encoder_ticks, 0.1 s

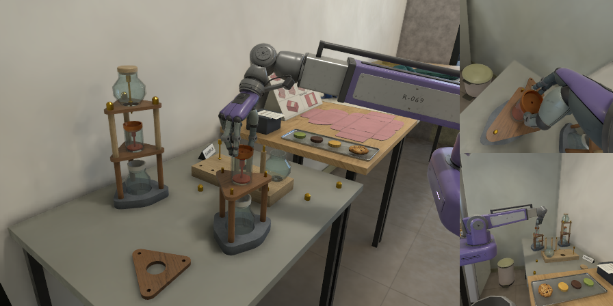R joints -6 99 81 38 -86 -60, 608 187 260, -9 8 -99, 34 94 5, 52, tips 16 14 122, 24 85 123, 6 79 123, -8 28 65, -17 31 57. Torso joints 602. Base. Camera 355 941 587, 32 -86 -40, -93 -36 2
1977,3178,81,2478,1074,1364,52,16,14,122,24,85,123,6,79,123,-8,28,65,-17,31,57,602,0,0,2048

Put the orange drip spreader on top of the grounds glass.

1978,3169,79,2479,1081,1358,38,15,21,121,24,85,124,6,71,122,-8,28,64,-16,31,58,602,0,0,2048
